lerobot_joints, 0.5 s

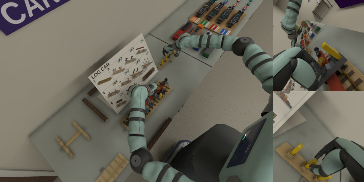R joints 73 59 -80 62 91 -44 36, 658 -363 911, 0 1 -100, 100 2 0, 8, tips 13 25 104, 13 54 105, 5 37 62. L joints 68 25 -52 71 111 -69 -26, 532 -51 946, 4 -17 -98, -2 99 -17, 0, tips 18 -37 67, 16 -30 100, 5 -37 62. Torso joints 274. Base. Camera 301 310 1711, 36 -34 -87, -74 -67 -4
{"right_j1.pos": 73.1, "right_j2.pos": 59.4, "right_j3.pos": -79.9, "right_j4.pos": 61.9, "right_j5.pos": 91.0, "right_j6.pos": -43.7, "right_j7.pos": 36.2, "right_grip.pos": 9, "right_thumb_x.pos": 13.2, "right_thumb_y.pos": 25.2, "right_thumb_z.pos": 104.1, "right_index_x.pos": 13.4, "right_index_y.pos": 54.2, "right_index_z.pos": 104.8, "right_middle_x.pos": 5.5, "right_middle_y.pos": 36.6, "right_middle_z.pos": 62.0, "left_j1.pos": 68.2, "left_j2.pos": 24.8, "left_j3.pos": -51.8, "left_j4.pos": 70.7, "left_j5.pos": 111.2, "left_j6.pos": -68.8, "left_j7.pos": -26.4, "left_grip.pos": 0, "left_thumb_x.pos": 17.6, "left_thumb_y.pos": -37.1, "left_thumb_z.pos": 67.3, "left_index_x.pos": 16.4, "left_index_y.pos": -30.2, "left_index_z.pos": 99.6, "left_middle_x.pos": 5.0, "left_middle_y.pos": -36.8, "left_middle_z.pos": 62.3, "t1.pos": 274.0, "forward.pos": 0.0, "left.pos": 0.0, "turn_left.pos": 0.0}

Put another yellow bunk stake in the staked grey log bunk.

{"right_j1.pos": 73.1, "right_j2.pos": 59.1, "right_j3.pos": -79.8, "right_j4.pos": 61.3, "right_j5.pos": 91.2, "right_j6.pos": -43.7, "right_j7.pos": 35.8, "right_grip.pos": 4, "right_thumb_x.pos": 12.8, "right_thumb_y.pos": 28.8, "right_thumb_z.pos": 104.2, "right_index_x.pos": 13.1, "right_index_y.pos": 52.1, "right_index_z.pos": 105.5, "right_middle_x.pos": 4.7, "right_middle_y.pos": 36.6, "right_middle_z.pos": 62.4, "left_j1.pos": 67.7, "left_j2.pos": 24.3, "left_j3.pos": -51.8, "left_j4.pos": 69.8, "left_j5.pos": 110.9, "left_j6.pos": -68.4, "left_j7.pos": -27.5, "left_grip.pos": 0, "left_thumb_x.pos": 18.0, "left_thumb_y.pos": -37.3, "left_thumb_z.pos": 67.9, "left_index_x.pos": 10.4, "left_index_y.pos": -40.1, "left_index_z.pos": 103.5, "left_middle_x.pos": 5.0, "left_middle_y.pos": -36.8, "left_middle_z.pos": 62.2, "t1.pos": 273.8, "forward.pos": 0.0, "left.pos": 0.0, "turn_left.pos": 0.0}
